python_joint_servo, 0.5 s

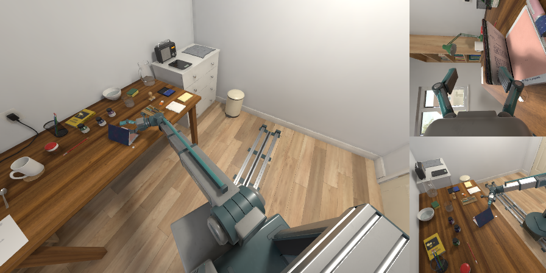R joints -6 79 132 132 89 -72 164, 800 299 117, 20 98 -7, 7 -9 -99, 84. Torso joints 537. Base. Camera 22 133 771, 55 -30 -77, -48 -88 0
arm.servo_j([-0.109, 1.370, 0.132, 0.132, 1.562, -1.255, 2.863])
arm.gripper.move(0.084)
torso.move(0.537)
base.move(0.000, 0.000, 0.000)

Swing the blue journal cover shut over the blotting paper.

arm.servo_j([-0.071, 1.347, 0.137, 0.137, 1.468, -1.261, 2.755])
